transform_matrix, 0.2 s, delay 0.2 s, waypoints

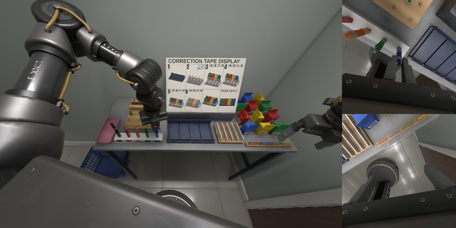R 445 -385 210, 0 0 -100, 0 -100 0, 110. L 409 180 123, 0 0 -100, 56 -83 0, 12. Camera 125 21 596, 63 18 -76, 27 -96 0
right matrix: 1.000 -0.001 0.000 0.445 -0.001 -1.000 0.000 -0.385 0.000 0.000 -1.000 0.210; gripper: 0.110
left matrix: 0.829 0.559 -0.001 0.409 0.559 -0.829 0.003 0.180 0.001 -0.003 -1.000 0.123; gripper: 0.012

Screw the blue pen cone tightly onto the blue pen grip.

left matrix: 0.999 0.050 0.002 0.409 0.050 -0.999 -0.004 0.180 0.002 0.005 -1.000 0.124; gripper: 0.021
